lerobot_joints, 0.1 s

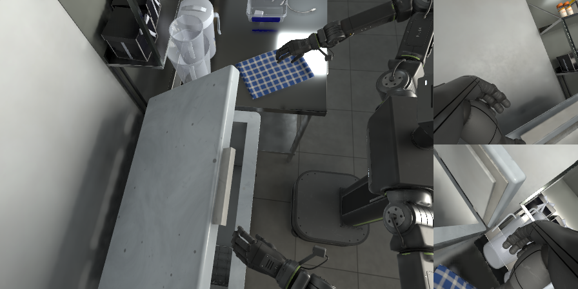R joints 56 117 -72 130 -103 7 -173, 411 -412 1092, 46 -1 -89, 84 33 43, 60, tips 13 3 105, 18 75 106, 3 76 105, -10 76 102, -23 77 91. L joints 24 100 -1 115 114 -31 16, 492 312 1314, 45 -49 -74, -82 11 -57, 46, tips 12 -10 105, 18 -68 105, 3 -69 105, -10 -69 102, -23 -71 92. Torso joints 775. Camera 494 359 2041, 15 -36 -92, -98 -14 -10
{"right_j1.pos": 55.8, "right_j2.pos": 117.2, "right_j3.pos": -72.4, "right_j4.pos": 130.1, "right_j5.pos": -103.2, "right_j6.pos": 7.3, "right_j7.pos": -173.2, "right_grip.pos": 75, "right_thumb_x.pos": 12.6, "right_thumb_y.pos": 2.8, "right_thumb_z.pos": 104.9, "right_index_x.pos": 17.7, "right_index_y.pos": 75.5, "right_index_z.pos": 105.7, "right_middle_x.pos": 3.4, "right_middle_y.pos": 75.7, "right_middle_z.pos": 105.3, "right_ring_x.pos": -10.4, "right_ring_y.pos": 76.3, "right_ring_z.pos": 102.2, "right_little_x.pos": -23.1, "right_little_y.pos": 77.3, "right_little_z.pos": 90.9, "left_j1.pos": 23.7, "left_j2.pos": 99.9, "left_j3.pos": -1.0, "left_j4.pos": 114.7, "left_j5.pos": 113.9, "left_j6.pos": -31.3, "left_j7.pos": 15.9, "left_grip.pos": 57, "left_thumb_x.pos": 12.2, "left_thumb_y.pos": -9.9, "left_thumb_z.pos": 104.8, "left_index_x.pos": 17.6, "left_index_y.pos": -68.5, "left_index_z.pos": 105.4, "left_middle_x.pos": 3.4, "left_middle_y.pos": -69.0, "left_middle_z.pos": 105.1, "left_ring_x.pos": -10.4, "left_ring_y.pos": -69.4, "left_ring_z.pos": 102.2, "left_little_x.pos": -23.1, "left_little_y.pos": -71.1, "left_little_z.pos": 91.9, "t1.pos": 774.6}

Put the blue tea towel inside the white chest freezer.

{"right_j1.pos": 28.0, "right_j2.pos": 124.0, "right_j3.pos": -58.6, "right_j4.pos": 127.1, "right_j5.pos": -104.7, "right_j6.pos": -10.0, "right_j7.pos": -166.1, "right_grip.pos": 75, "right_thumb_x.pos": 12.6, "right_thumb_y.pos": 2.6, "right_thumb_z.pos": 104.9, "right_index_x.pos": 17.6, "right_index_y.pos": 75.6, "right_index_z.pos": 105.7, "right_middle_x.pos": 3.4, "right_middle_y.pos": 76.1, "right_middle_z.pos": 105.3, "right_ring_x.pos": -10.5, "right_ring_y.pos": 76.5, "right_ring_z.pos": 102.2, "right_little_x.pos": -23.0, "right_little_y.pos": 77.9, "right_little_z.pos": 91.0, "left_j1.pos": 24.7, "left_j2.pos": 98.0, "left_j3.pos": -2.4, "left_j4.pos": 114.7, "left_j5.pos": 113.4, "left_j6.pos": -30.4, "left_j7.pos": 15.2, "left_grip.pos": 58, "left_thumb_x.pos": 12.4, "left_thumb_y.pos": -9.6, "left_thumb_z.pos": 104.8, "left_index_x.pos": 17.6, "left_index_y.pos": -69.0, "left_index_z.pos": 105.4, "left_middle_x.pos": 3.5, "left_middle_y.pos": -69.2, "left_middle_z.pos": 105.1, "left_ring_x.pos": -10.4, "left_ring_y.pos": -69.2, "left_ring_z.pos": 102.2, "left_little_x.pos": -23.5, "left_little_y.pos": -70.5, "left_little_z.pos": 91.9, "t1.pos": 773.8}
